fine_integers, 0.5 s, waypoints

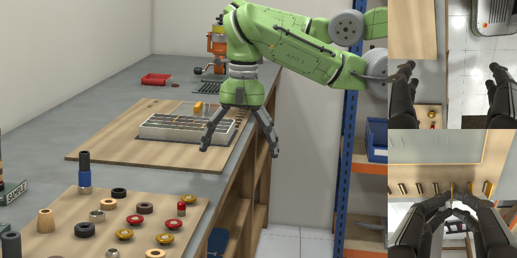R 441 -300 848, -16 1 -99, -10 -100 0, 0, tips 19 -7 146, 18 7 146, -18 6 146, -18 -6 146. L 452 255 871, 0 0 -100, -99 10 0, 126, tips 18 74 147, 18 -74 147, -18 -74 146, -18 74 147. Base. Camera 428 1561 1262, 9 -96 -26, -99 -10 3
44091,-29996,84779,-31216,1543,2518,0,1866,-694,14648,1842,699,14628,-1842,605,14595,-1842,-613,14626,45189,25515,87051,21025,-23322,2,12610,1836,7385,14657,1842,-7385,14656,-1842,-7401,14646,-1842,7427,14672,0,0,0

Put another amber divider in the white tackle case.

45982,-22793,87576,-29146,6115,1811,0,1866,-6,14357,1842,-190,14246,-1842,-189,14250,-1842,165,14246,45168,25551,87053,21020,-23326,148,12610,1842,7363,14629,1842,-7373,14702,-1842,-7377,14696,-1842,7372,14683,-35,5,-1
